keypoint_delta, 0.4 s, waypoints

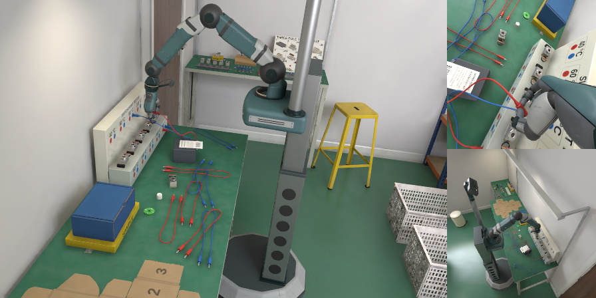R -263 808 1825, 16 81 57, -35 58 -73, 1, tips 17 34 106, 19 55 108, 6 45 62. Base. Camera 1824, 4 47 88, 100 -8 0

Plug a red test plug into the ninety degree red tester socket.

R485520466426496508437491513t503524484i507475476m500500500
